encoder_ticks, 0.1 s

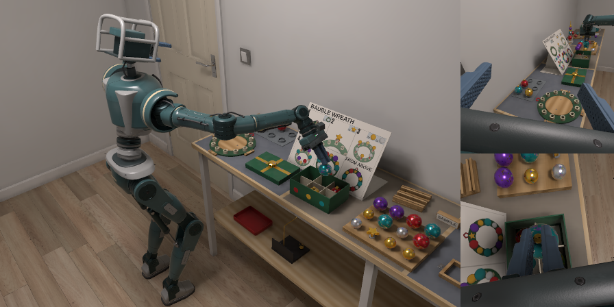R joints 103 76 -108 63 -122 73 73, 451 -745 1024, 11 -62 -78, -99 -17 0, 12. L joints 15 45 44 132 -62 80 -30, 323 264 1254, 51 -86 -7, -83 -46 -32, 110. Torso joints 407. Base. Camera -605 -1640 1915, 48 70 -53, 80 -59 -6
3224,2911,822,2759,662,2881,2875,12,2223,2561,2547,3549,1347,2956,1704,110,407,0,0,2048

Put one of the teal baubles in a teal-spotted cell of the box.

3169,2895,816,2677,689,2815,2867,9,2223,2560,2547,3549,1347,2956,1703,110,407,0,0,2048
